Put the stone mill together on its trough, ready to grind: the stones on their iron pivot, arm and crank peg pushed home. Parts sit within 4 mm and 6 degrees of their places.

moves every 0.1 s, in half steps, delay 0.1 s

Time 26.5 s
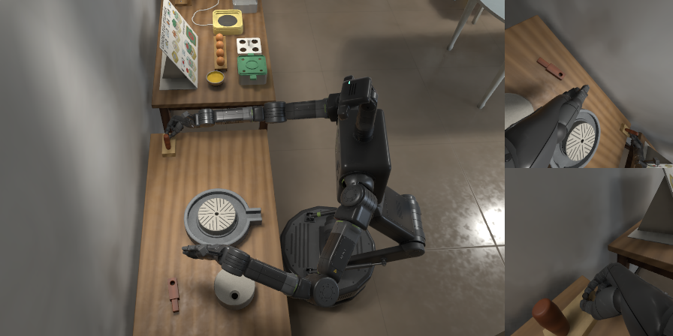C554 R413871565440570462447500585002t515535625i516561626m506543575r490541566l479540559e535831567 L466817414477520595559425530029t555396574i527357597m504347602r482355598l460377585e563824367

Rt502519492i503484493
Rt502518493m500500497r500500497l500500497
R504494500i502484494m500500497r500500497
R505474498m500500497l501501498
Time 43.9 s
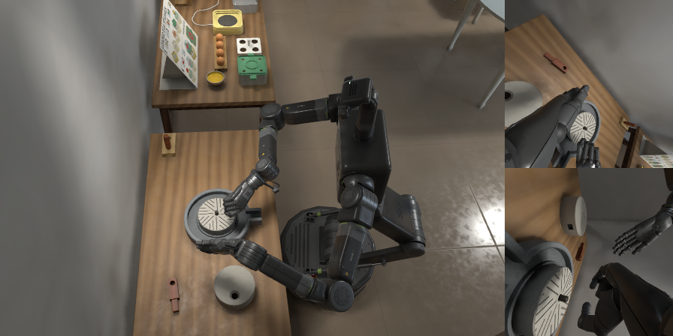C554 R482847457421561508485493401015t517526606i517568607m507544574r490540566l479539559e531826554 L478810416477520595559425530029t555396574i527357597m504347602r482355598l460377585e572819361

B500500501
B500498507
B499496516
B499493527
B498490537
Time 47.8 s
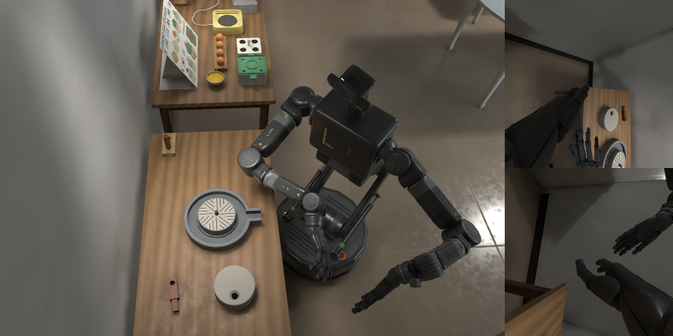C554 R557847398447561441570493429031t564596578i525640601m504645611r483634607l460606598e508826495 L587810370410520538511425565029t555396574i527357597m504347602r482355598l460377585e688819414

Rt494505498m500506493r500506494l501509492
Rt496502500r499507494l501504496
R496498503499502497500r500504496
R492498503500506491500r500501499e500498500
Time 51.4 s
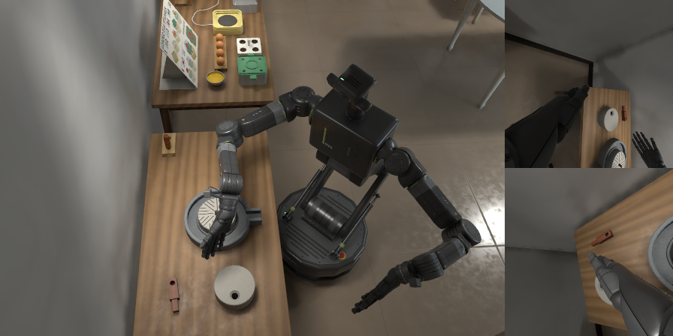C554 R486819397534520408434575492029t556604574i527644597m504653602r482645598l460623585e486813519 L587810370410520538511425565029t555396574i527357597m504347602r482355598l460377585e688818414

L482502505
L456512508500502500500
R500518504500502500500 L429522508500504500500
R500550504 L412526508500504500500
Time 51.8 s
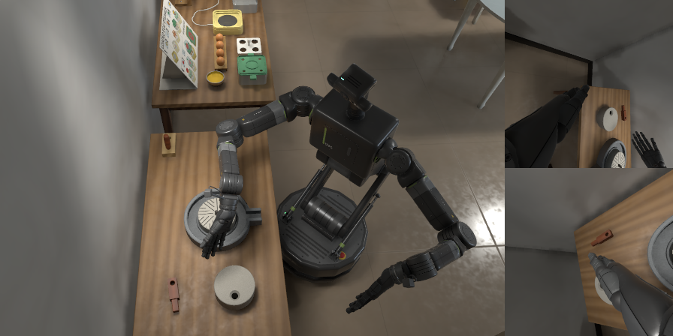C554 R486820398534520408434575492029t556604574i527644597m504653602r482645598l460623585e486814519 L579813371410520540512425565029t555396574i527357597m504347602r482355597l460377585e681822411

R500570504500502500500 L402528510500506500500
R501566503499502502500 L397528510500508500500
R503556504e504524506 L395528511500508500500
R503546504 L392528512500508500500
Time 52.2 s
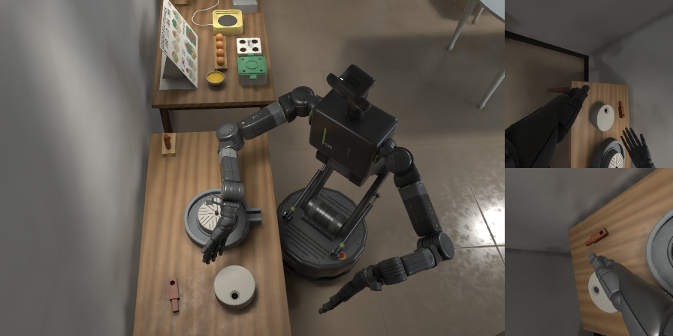C554 R486835398532521408433574493029t556604574i527644597m504653602r482645598l460623585e487821521 L558820373413520545516425564029t555396574i527357597m504347602r482355597l460377585e662829406

R498534504 L395528511497508501500
R499530502 L395528511497508501500
R501516503 L395526509500508500500
L395526509500508500500
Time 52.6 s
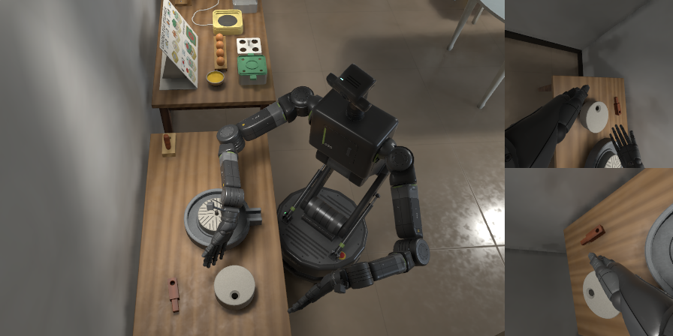C554 R486841398532521408433574493029t556604574i527644597m504653602r482645598l460623585e487824521 L535826375416520551520425563029t555396574i527357597m504347602r482355597l460377585e642832404

R501498503 L400528509500506500500
L406532510500504500500
L418534509500504500500
L428532507
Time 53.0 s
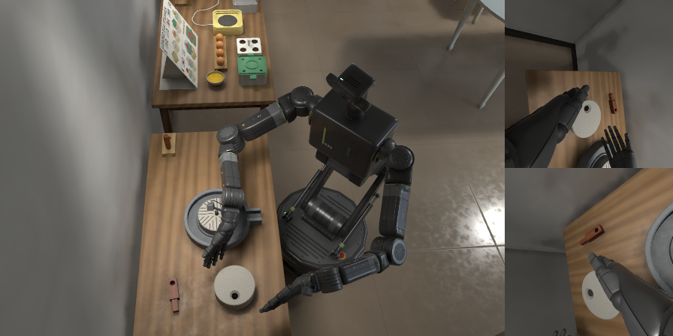C554 R486842398532521408433574493029t556604574i527644597m504653602r482645598l460623585e487824522 L515833377419520555524425562029t555396574i527357597m504347602r482355597l460377585e624831406

L441530507498502499500
L451526505
L462522504500500500500
L471516504
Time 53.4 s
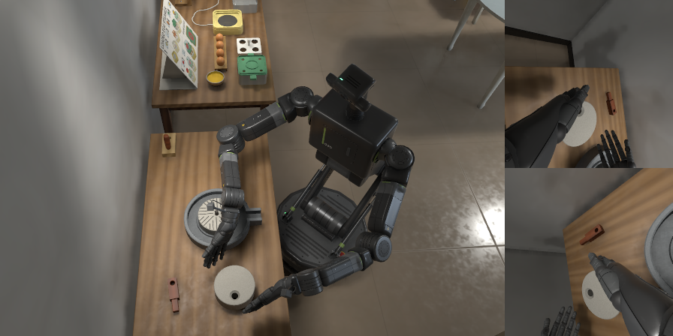C554 R486841398532521408433574493029t556604574i527644597m504653602r482645598l460623585e487824522 L504840378420520556524425562029t555396574i527357597m504347602r482355597l460377585e613830410

L485510504
hold
L502498501
hold
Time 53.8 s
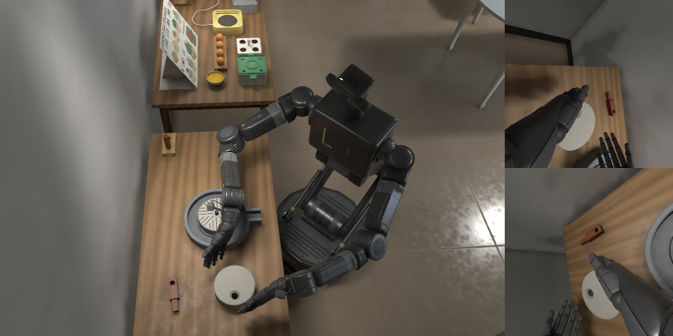C554 R486841398532521408433574493029t556604574i527644597m504653602r482645598l460623585e487824522 L501841378420520556524425562029t555396574i527357597m504347602r482355597l460377585e611830410

hold
hold
hold
L504496502
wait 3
R506522496 L497522505
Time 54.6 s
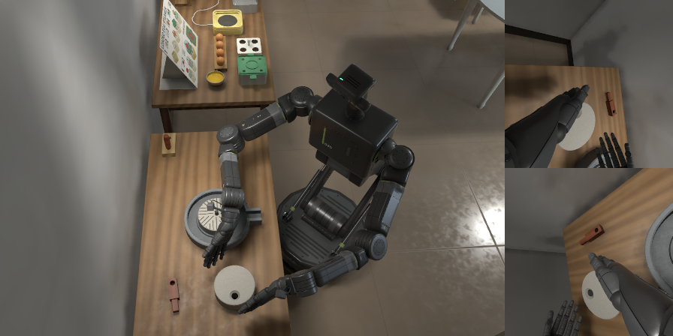C554 R486841398532521408433574493029t556604574i527644597m504653602r482645598l460623585e487824522 L502841378419520556524425562029t555396574i527357597m504347602r482355597l460377585e611830410

R509546491 L496548509
R511558487 L494558513
R510550489e512520488 L494548513
R511542492 L494540513
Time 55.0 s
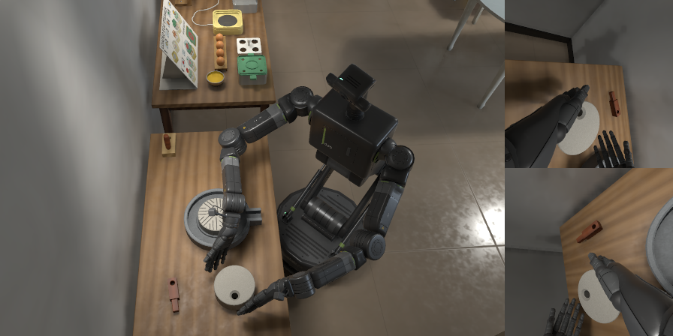C554 R487849396532521408433574493029t556604574i527644597m504653602r482645598l460623585e489828520 L501849379420520556524425562029t555396574i527357597m504347602r482355597l460377585e611834412

R507532495 L495532511
R512518490498500499500 L492518516502500501500e493502505
R517502484497500496500 L488504521504500502500
R524494478490500493500 L485494526508500506500
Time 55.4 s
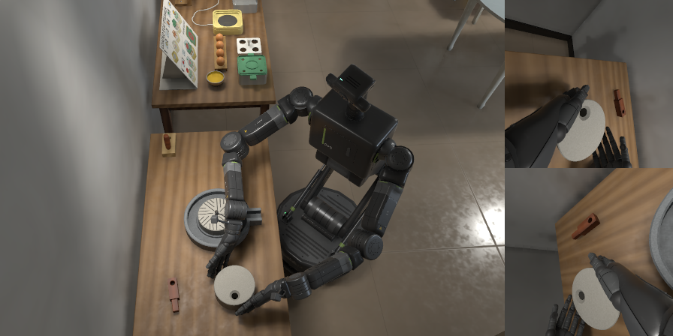C554 R490857393533520407434575492029t556604574i527644597m504653602r483645597l460623585e492831517 L498857382419519556525425561029t555396574i527357597m504347602r483354596l460377585e610837414

R528492474484500488500r500499501 L480492537514500511500
R535492468481498484500r499497503 L475492543519502516500r499503504
R540494464478498485500r498496505 L470494548521504517500m500501502r498505506
R539494466480496486500m500499502r497491512 L471496546520504514500m499501502r497507510l498507510
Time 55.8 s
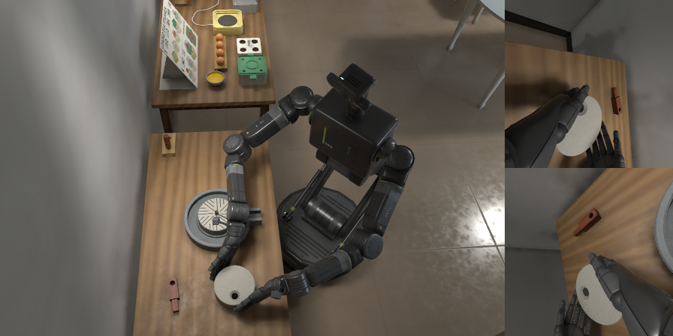C554 R491856391531515406436577491031t556604574i527644597m505656599r485653586l462631573e494833516 L498855384418514555527424559031t555396574i527357597m505343597r485346585l462369574e610839415

Rm499496505r496488516l499488517 Lr496510514l498511515
Rm498495506r496486519l498486519 Lr496512517l498513518
Rm498496505l498485520 Lm498505507r495514519l498515519
Rm497497505r495485519l498484520 Lm497506508r495515519l498516520
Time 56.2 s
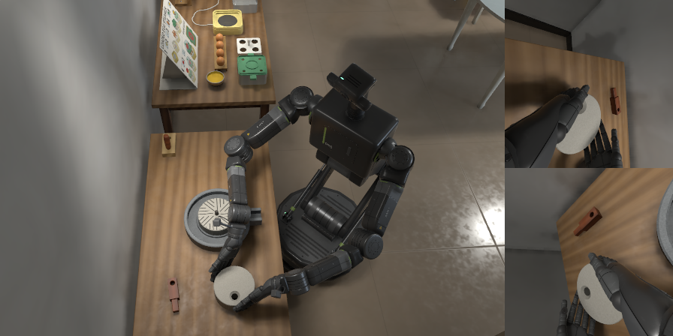C554 R491856390530516406436576493031t556604574i527644597m506655599r486653586l463631573e495833515 L497855384417514554525424559032t555396574i527357597m506341595r486346584l462368572e610839415

Rm497496505r494486518l497483521 Lm497507508r494516520l497517520
R541492475477492482500m497496505r494485518l497481521 L473494547m497507508r494517520l497517520
R543492472476492482500m497497503r493486517l496481521 L469494550523508516500m497508509r494518521l496518520
Rm497497504r493484518l496480521 Lm497508509r493519522l496520521
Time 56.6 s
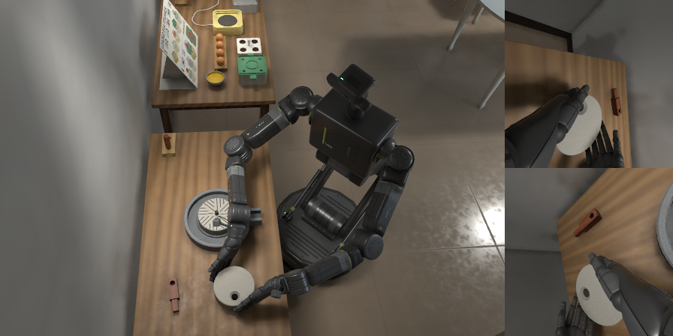C554 R491856390530517406435576493030t556604574i527644597m505654602r486651589l463630576e494833515 L497856384417516553525424560030t555396574i527357597m505344599r485347587l461370575e611839415

Rm497497503r492484518l496479521 L471494550m497509510r493521523l496520521
R544492473477492482500m498498502r492482519l495477522 L471494550523510518500m497509510r493521523l496521521
Rm498498502r491481519l495476522 L471494550m497509509r493523523l496522521
R544490473m499498502r492480519l495476521 L470494552523508516500r494524523l497522520
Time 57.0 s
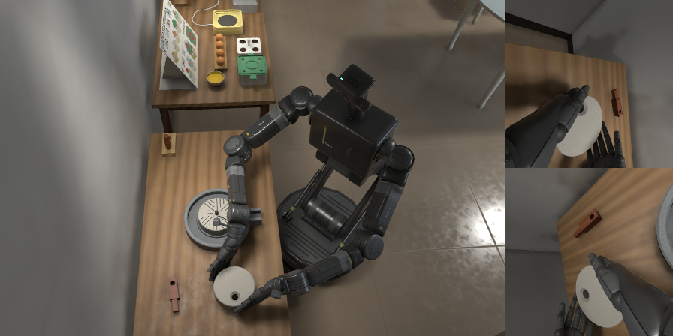C554 R490857390530518406434575493029t556604574i527644597m503653603r484649592l461628578e494833515 L498856383417517553524425561029t555396574i527357597m504346602r483350590l459373579e611838415

R546490474r492479520l495476521 L470492552r495525523l498523520
R546490474477494480500m501501499r493477520l495476520 Lm499506506r495525523l498523520
R547488472m502502497r493477519l496476520 Lm499506506r495525522l499523519
R549486473r494477519l496476519 L467488555r496526523l499522518
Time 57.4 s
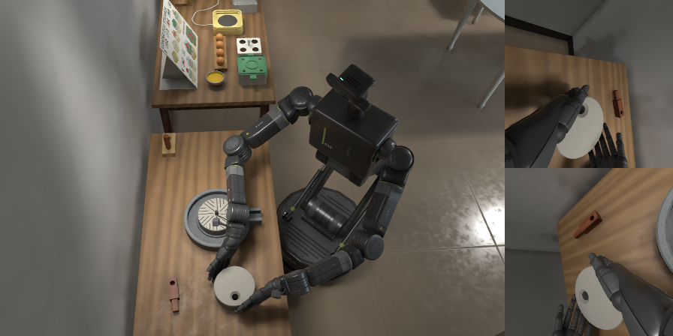C554 R490857391530518406434575494028t556604574i527644597m503651604r482647595l459625582e494833516 L498856382417518553523425562028t555396574i527357597m503349604r482352593l458375582e611838414

R550482471477492480500l497478518 L467484555m500504504r496527523l500522518
R550478471l497478518 L467480555r497527523l500522518
R550474471l498478518 L467476555524508518500m501502502l501523518
R550470471r496478518e513512486 L466472557
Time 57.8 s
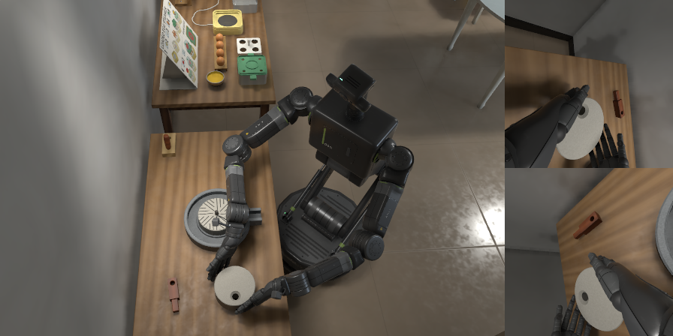C554 R489857391530519407433574494029t556604574i527644597m504653602r480645597l457624583e493832516 L498856382417518553523425562027t555396574i527357597m503351606r481353595l457377584e611838414

R550468471r497478518l499477518 L466468557m501501501
R550464471r498478519 L467464555m501500500r499527522l502522518
R550460471 L467460555m500499499
R550452471r500477519 L467454555m500497497r501528523
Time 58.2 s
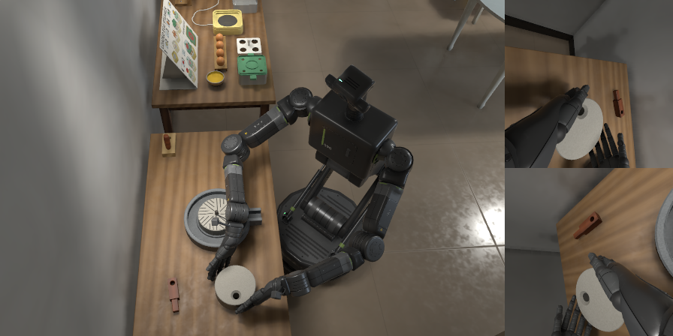C554 R489856391530519407434575494029t556604574i527644597m504653602r477645596l454624583e492831516 L499856382418519554523424561027t555396574i527357597m504351606r478353595l454377584e612838414

R550444471l504478519 L466446552m500496496l505522518
R549430468r503476520l506478519 L466438552l506522518
R548422470r504476520 L467430555r503528523l507522519
R546414474r504475521l507477520 L466422557r503528523l507522519
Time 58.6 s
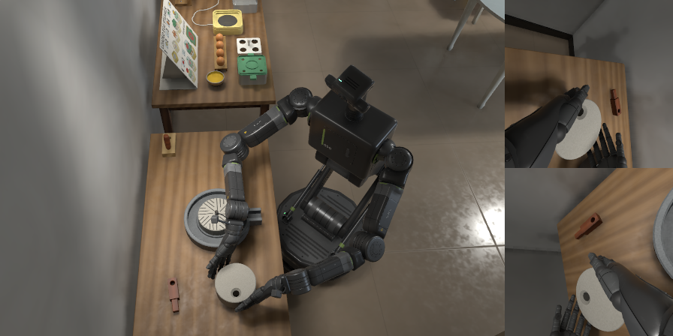C554 R489851392530519407435576494029t556604574i527644597m504653602r476646595l453624582e491829517 L498850383418518554523424560029t555396574i527357597m504347602r477353595l454377583e612836413

R545408475477494484500r504475521l507477520e505484480 L465414559520506519500r504528523l507522518
R543398481r505474521l507477520e501478485 L463404562r504528523l507522519
R541388489r505474522l507476520e498478490 L463398571r504528523l508523518
R537394507r506474522l507476520e493484505 L460400587517508519500l508523518
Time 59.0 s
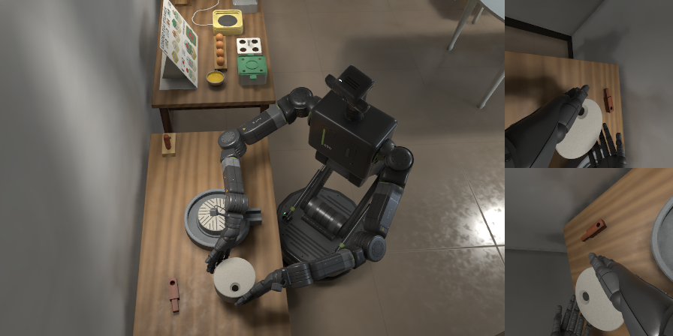C554 R489838394530519407435576494029t556604574i527644597m504653602r480646595l456625582e488822518 L498837384418518554522423560029t555396574i527357597m504347602r481353595l457376584e611831410

R531404528r505473522l507476520 L452410608
R524424547l507476520 L448428626r501528523l506523518e466504519
R519444558477494487500r502472522 L444448638r500528522e466516524
R517458562 L444462642
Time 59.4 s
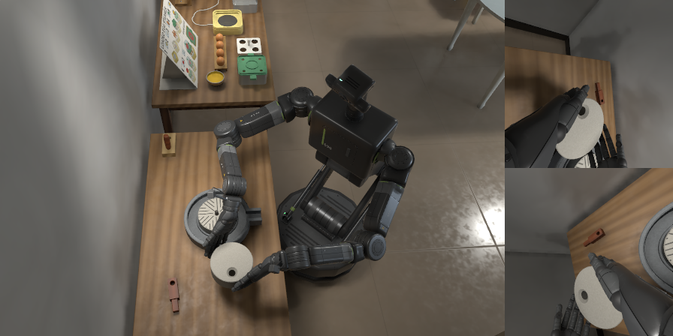C554 R486827406530519406435576495029t556604574i527644597m505653602r484646596l460625583e482819531 L494826397418519554522424561029t555396574i527357597m504347602r484354596l461376584e609828411

R515466561r501471522 L446470643r499528522
R516470559r500471522 L449470642r498528522
R519470558e494512573 L452472641l504523518
R520472554r499472522l504476519e496506572 L452472639
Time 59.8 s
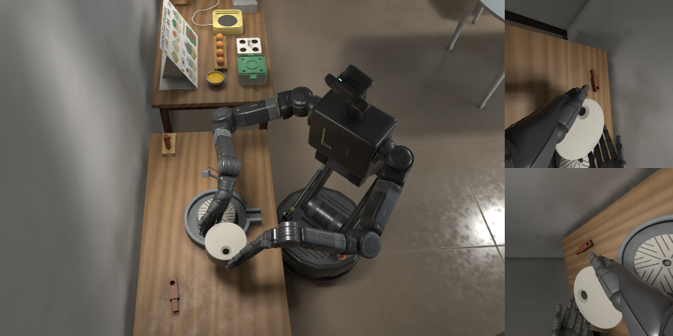C554 R480826426529519406435576495029t556604574i527644597m505653602r485646596l461624583e479819550 L488825415418519553522424561029t555396574i527357597m504347602r484354597l461376584e605831414

R520470550 L455472634r498528522
R521472544r498472522l503476519 L458472628520508519500
R523474536 L459472622r498528521
R524474529 L462472615
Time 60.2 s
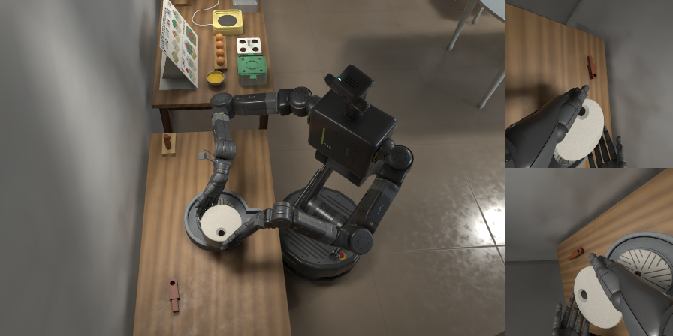C554 R476825443529519406435576495029t556604574i527644597m505653602r484646596l460624583e480816566 L483826432418519553522424561029t555396574i527357597m504347602r483354597l460376584e599833419

R525476526r499471522 L464474611r498528521e460518541
R526476519r499471522 L465476605
R527480513 L467476600
R528482507r499471523 L470478594l505522518
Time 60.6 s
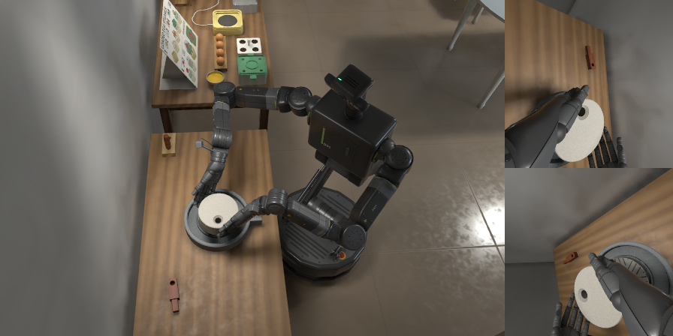C554 R473826455529520406435576495029t556604574i527644597m505653602r483646596l459624583e482813579 L480826444418519554522424561029t555396574i527357597m504347602r483355597l460376584e594833422

R530484501 L471480588r498528521
R531484495r499471523 L473480583
R534484490r499471523 L476480577
R536484482l506476519 L478478569
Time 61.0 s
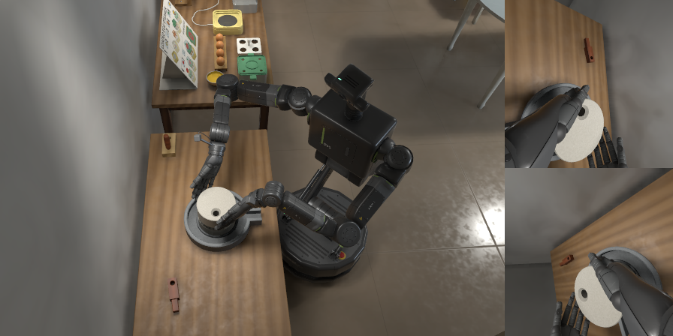C554 R471828462529520406435576495029t556604574i527644597m505653602r482647595l459624583e484812586 L478828452418519554522424561029t555396574i527357597m504347602r482354597l459376583e592835426

Ll506523519
hold
hold
Ll506524519
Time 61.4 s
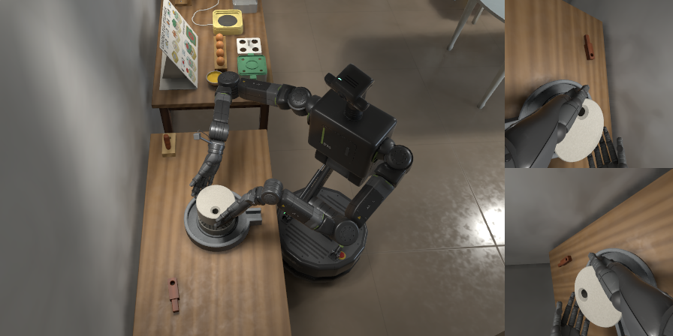C554 R471828464530520407435576495029t556604574i527644597m505653602r482647595l459624583e485811587 L477829453418519554522424561029t555396574i527357597m504347602r482354596l459376583e591835426

Rl506476519
R539478466475488483500 L481470553518504518500r498528522e485508522
R537482465474482481500 L481472553516498517500e481502520
R535486464473484482500l506476519 L481478553518496518500e482508523
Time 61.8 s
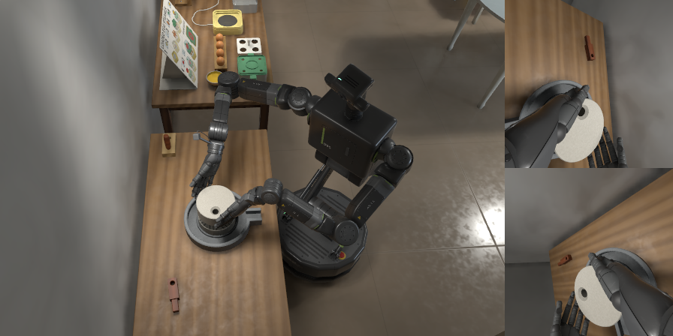C554 R470829464533519408436577492029t556604574i527644597m505653602r482647595l459624584e485811587 L477829453417521551519425563029t555396574i527357597m504347602r482354596l460376583e591834426

R537490465 L482486551r499528522l506524519
R540492464l507476519 L482490551519506520500
R542496465r498470523 L481490549r499528522
R542496465 L481492549
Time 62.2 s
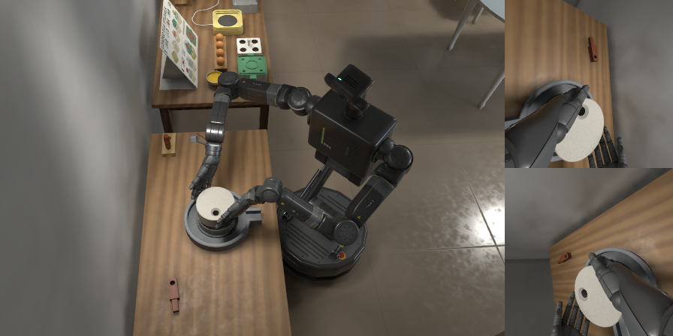C554 R470832464535518408436576490029t556604574i527644597m505653602r483647595l460624583e485812587 L477833454416522549518425563029t555396574i527357597m504347602r482354596l460376583e591835426

R542496465 L481492549
R542496465 L481492549
R543496465 L481488549l507524519
R543494465 L481488549
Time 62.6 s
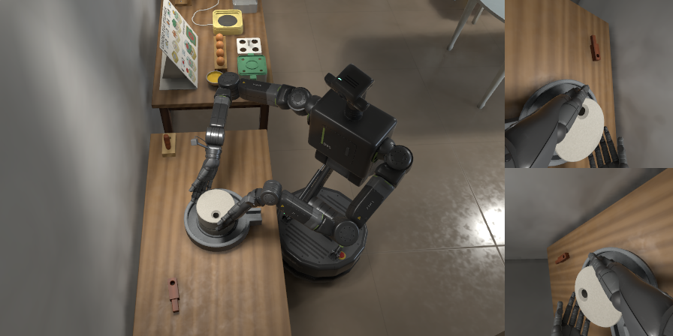C554 R470837464535518408436576490029t556604574i527644597m505653602r483646595l460624583e485813587 L477837454416522549517424563029t555396574i527357597m504347602r482354596l460376583e593838427

R543492465l506476519 L481486549
R542488463 L482484547
Lr497528522
Rr496471522 Ll504524518
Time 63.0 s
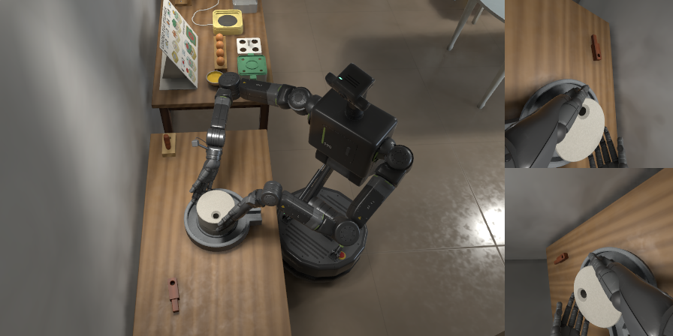C554 R470838464534518408435576491029t556604574i527644597m505653602r484646596l461624584e485814587 L478838454415522549518425564029t555396574i527357597m504347602r484355597l462376584e593838427

Rl504476518 Lr496528521
Rr495472522 Ll503523518
R533486469480492486500 L483480539516508517500r495527520
R519488478486492491500l504477517 L489482523510508512500l503522517
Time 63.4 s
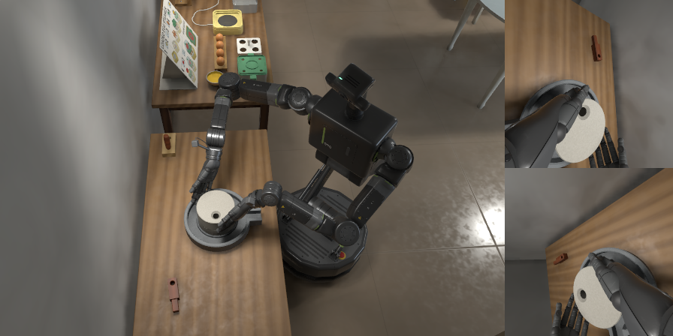C554 R469838464534519408435576492029t556604574i527644597m505653602r484644599l461621587e485814587 L478839453416523549517425564029t555396574i527357597m504347602r484357599l461378586e593838427

R511488483492492494500r495474519l504478516 L494482513505506507500r495526519l503521516
R506486487493494497500r496476517l505482512 L497482505504506506500e499492497
R502482496491494496500r497478514l505484511 L504478500505504507500r498521515e506494492
R497478507r499482511l505491506 L512474493r500519512l505510507
